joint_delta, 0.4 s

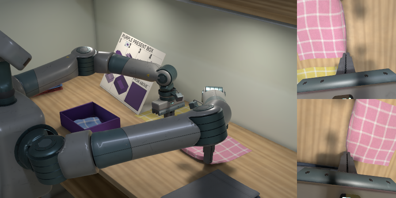R joints 103 35 -110 86 -76 74 -43, 688 -214 828, 1 9 -100, 100 0 1, 2. L joints 96 13 -99 74 -80 80 -29, 692 2 828, 1 -9 -100, -100 0 -1, 2. Torso joints 565. Base. Camera -381 -1306 1754, 54 73 -41, 79 -61 -3

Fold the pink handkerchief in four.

R530554492675473486620498 L527563486696493476629499 B500500500
